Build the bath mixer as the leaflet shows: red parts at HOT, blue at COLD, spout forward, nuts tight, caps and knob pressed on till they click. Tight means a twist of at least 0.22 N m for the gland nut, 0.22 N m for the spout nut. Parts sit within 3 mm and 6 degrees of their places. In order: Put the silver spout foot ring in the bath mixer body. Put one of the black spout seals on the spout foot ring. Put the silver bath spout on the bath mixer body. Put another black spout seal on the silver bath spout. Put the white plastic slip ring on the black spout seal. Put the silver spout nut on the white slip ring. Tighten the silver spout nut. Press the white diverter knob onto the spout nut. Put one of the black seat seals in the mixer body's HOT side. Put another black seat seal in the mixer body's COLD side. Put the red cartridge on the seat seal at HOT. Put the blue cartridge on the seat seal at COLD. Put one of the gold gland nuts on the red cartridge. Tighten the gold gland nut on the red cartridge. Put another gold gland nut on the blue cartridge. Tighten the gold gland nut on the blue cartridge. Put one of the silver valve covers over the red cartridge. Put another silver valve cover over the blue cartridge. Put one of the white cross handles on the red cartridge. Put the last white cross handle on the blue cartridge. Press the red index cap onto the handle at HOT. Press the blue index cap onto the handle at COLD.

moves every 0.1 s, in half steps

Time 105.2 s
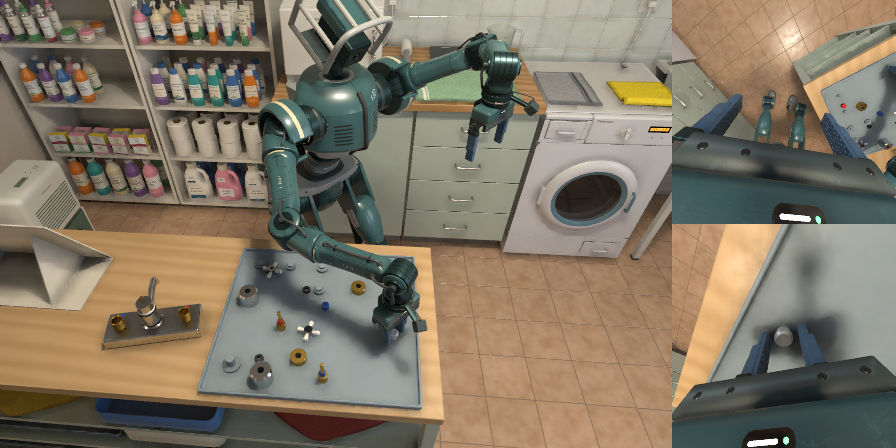C542 R531743414500600500425500433038e468693456 L589667499501600500425501434110e600633570

hold
hold
hold
hold
hold
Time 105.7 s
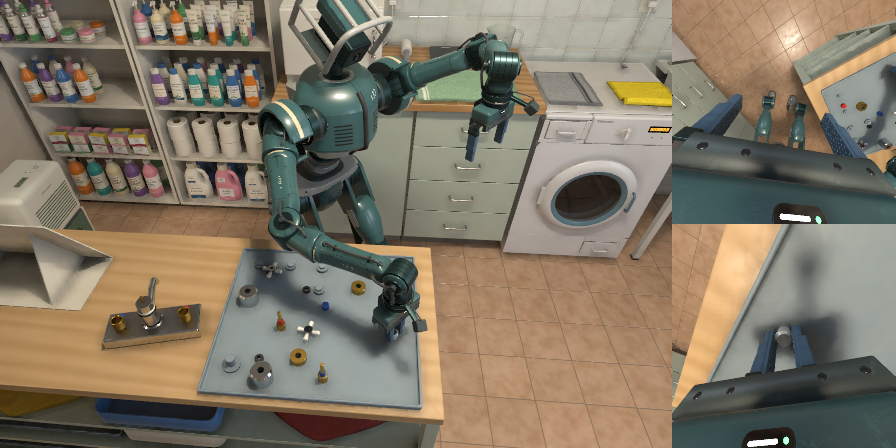C542 R531743414500600500425500433023e468693456 L589667499501600500425501434110e600633570

R500496500
R497476500
R487456500
R455450503500506500500
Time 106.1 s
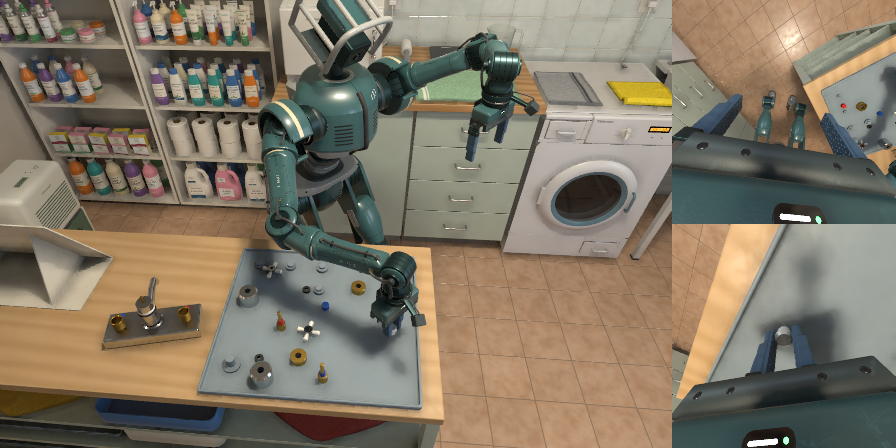C542 R528737414500600500425500434023e467691455 L589667499501600500425501434110e600633570

R422456505500510500500
R401466506500512500500
R394474508502512501500
R394478508502512501500
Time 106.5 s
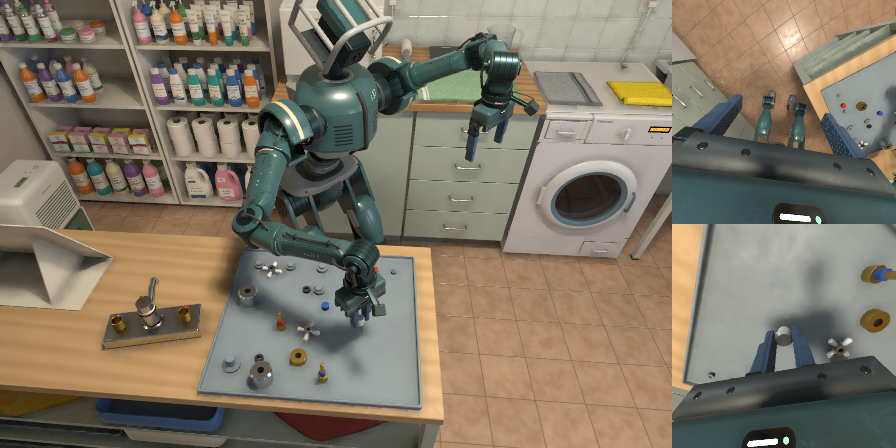C542 R507730415500600499419500441023e447689455 L589667499501600500425501434110e600633570

R393478507502512501500
R393478507502512501500
R393476507503512500500
R395478507502512501500
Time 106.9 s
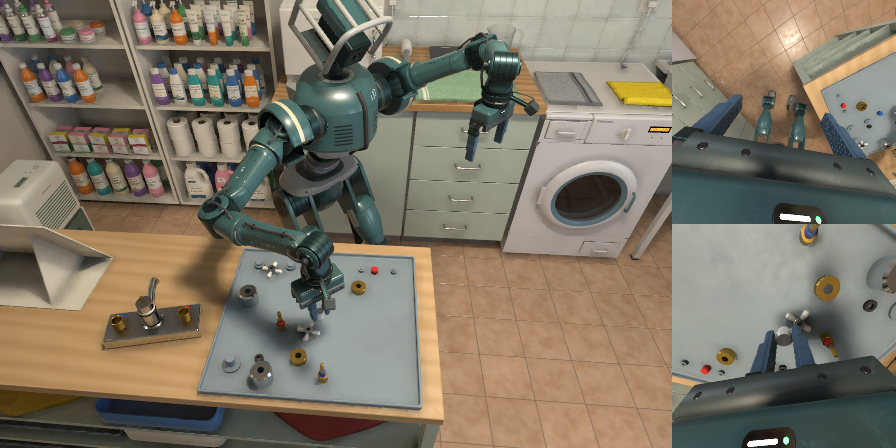C542 R483725416500600500414500449023e427685460 L589667499501600500425501434110e600633570

R395478507500512500500
R397476508500512500500
R397476508502512501500
R395476507502512501500
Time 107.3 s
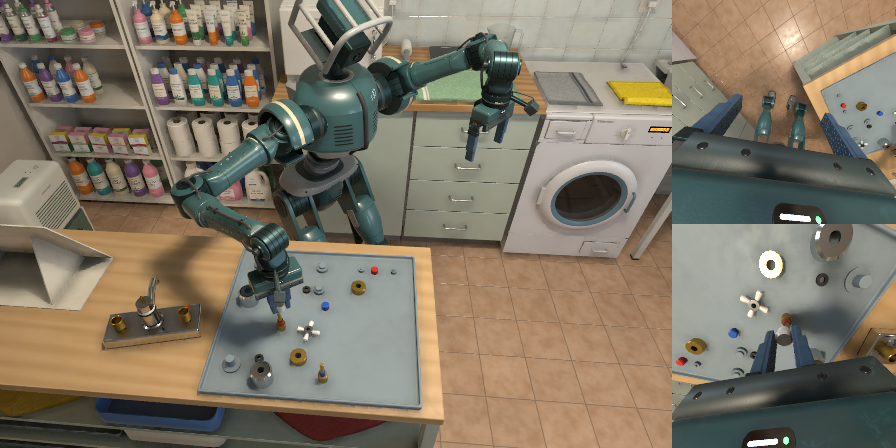C542 R461719418500600500410500457023e410677469 L589667499501600500425501434110e600633570

R395478507500512500500
R395478507500512500500
R395476507500512500500e456462549
R397476505500512500500
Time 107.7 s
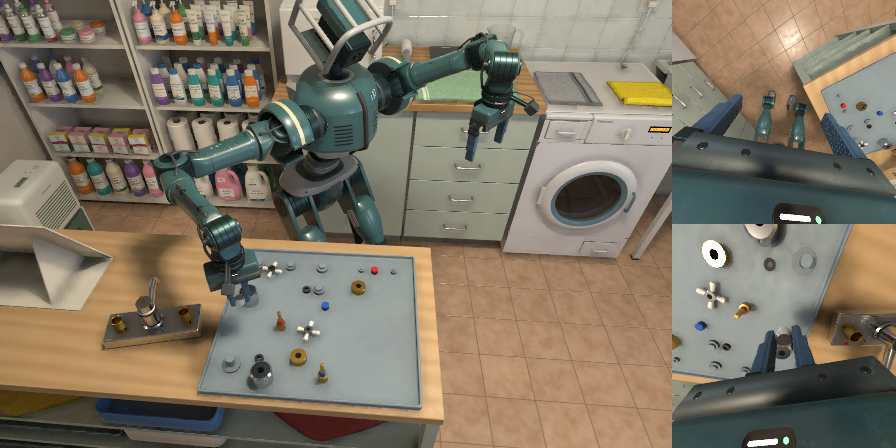C542 R437714419500600500406500465023e398667481 L589667499501600500425501434110e600633570

R395476507500512500500
R394478508502512501500
R395478507502512501500
R397478505502512501500
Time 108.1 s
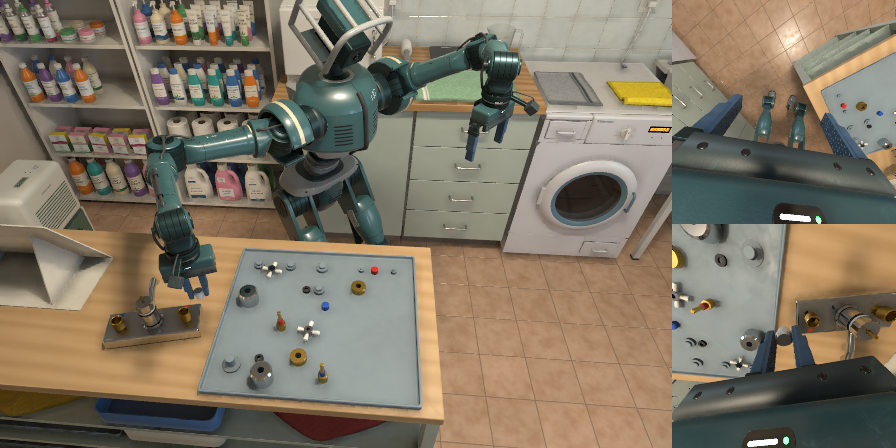C542 R414709420500600501404500474023e392661491 L589667499501600500425501434110e600633570

R397476505499512502500
R395476507499512502500
R395478507500512500500
R402486505500512500500
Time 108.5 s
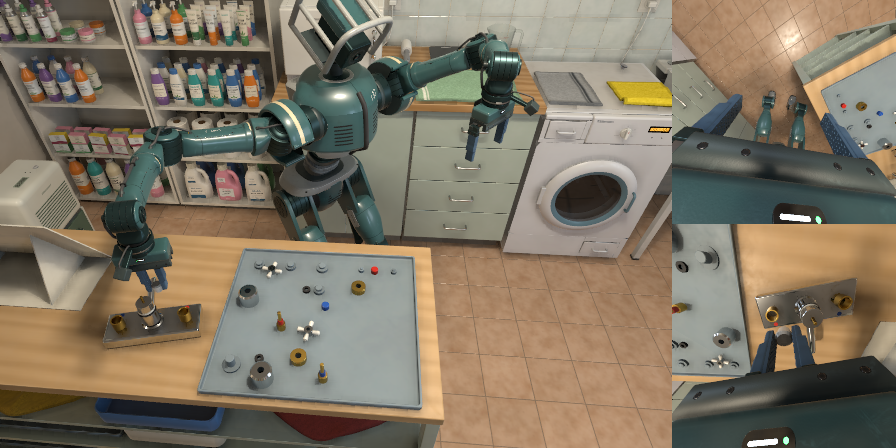C542 R391705422501600500402501483023e389658496 L589666499501600500425501434110e600633570

R415498504499510502500
R446512504500506503500
R476520501
R493518499
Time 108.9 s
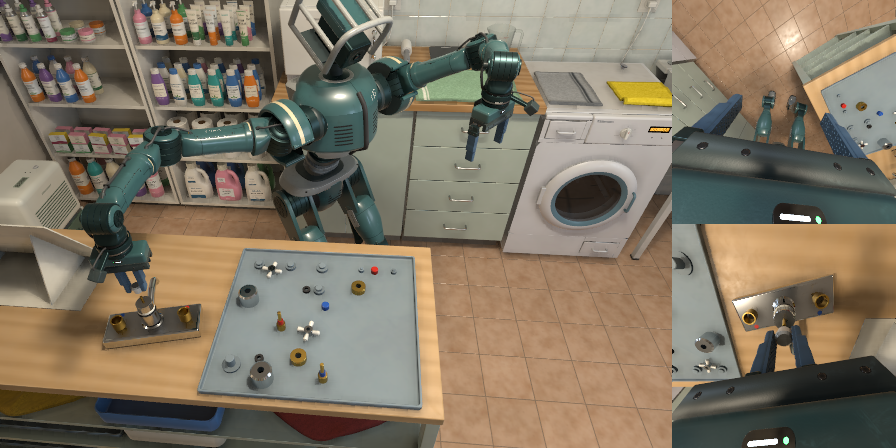C542 R381707422500600501401500486023e389658497 L589667499501600500425501434110e600633570

R500510500
hold
R500502500
R500502500
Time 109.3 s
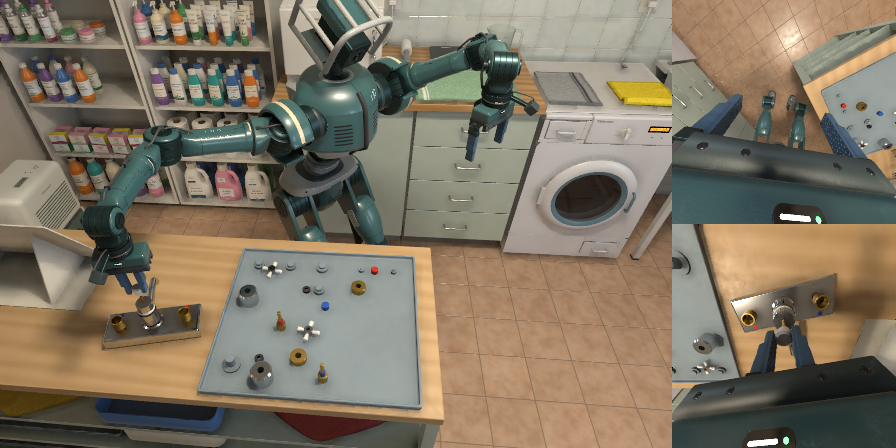C542 R381708422500600501401500486023e389658497 L589667499501600500425501434110e600633570

hold
hold
R500510500498500499500
R500522500
R500522500
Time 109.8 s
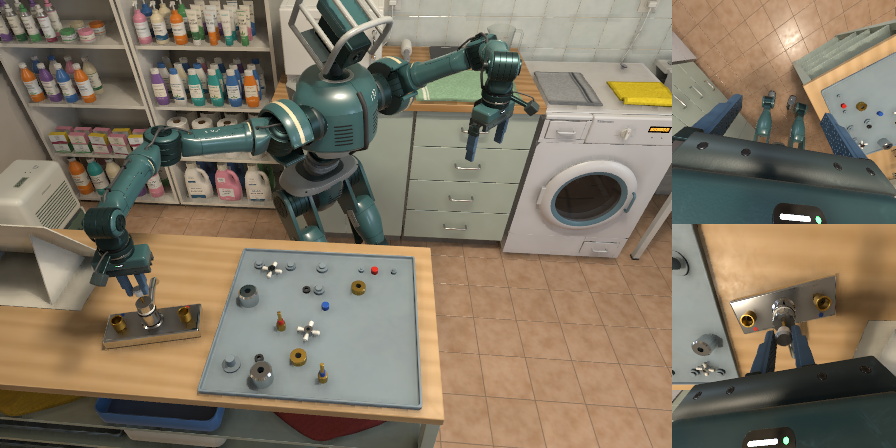C542 R381711422500600500401500486023e389659497 L589667499501600500425501434110e600633570

R500518500
R500516500
R500516500
R500516500
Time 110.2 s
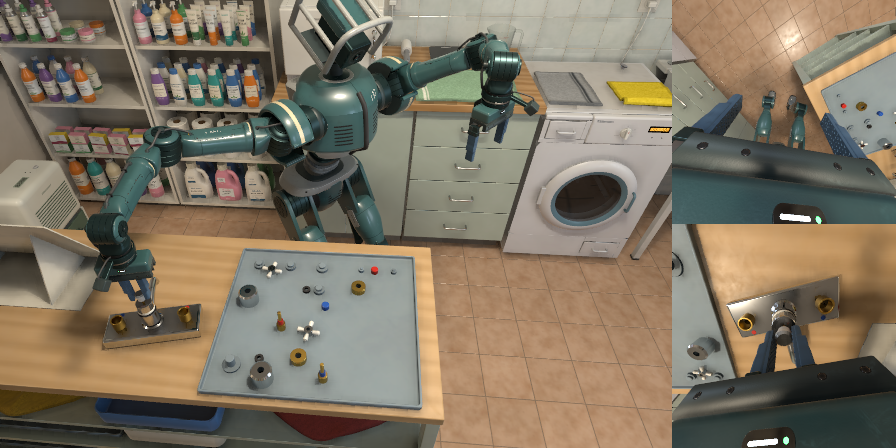C542 R381714422500600500401500486023e389659497 L589667499501600500425501434110e600633570

R500514500
R500514500
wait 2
R500506500
R500500500
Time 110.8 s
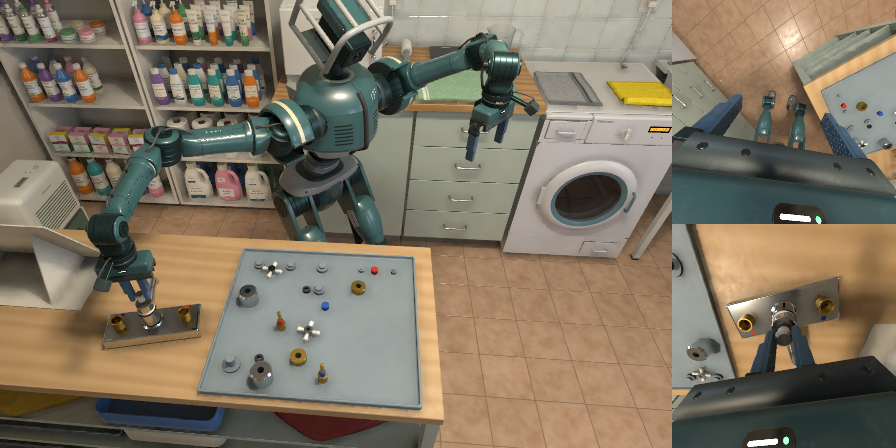C542 R381715422500600499401500486023e389659497 L590667499501600500425500434110e600633570

R500498500
hold
hold
R499498502500500500515
R500498500500500500513
